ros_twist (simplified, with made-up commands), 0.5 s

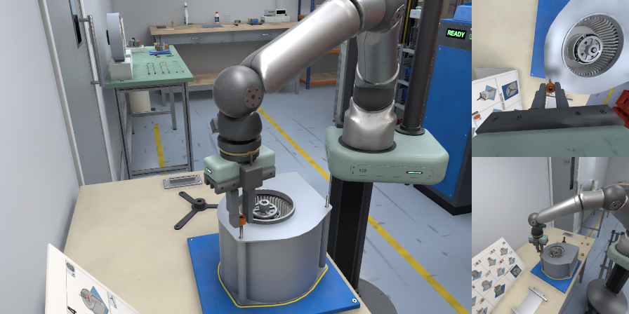R 581 -312 211, 0 1 -100, -61 79 0, 17. Base. Camera 1136 -239 586, -90 -13 -42, -13 99 -2

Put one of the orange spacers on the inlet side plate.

twist: {linear: {x: 0.001, y: 0.000, z: -0.055}, angular: {x: 0.00, y: 0.00, z: 0.00}}
gripper: {position: 0.000}
cmd_vel: {linear: {x: 0.000, y: 0.000}, angular: {z: 0.000}}
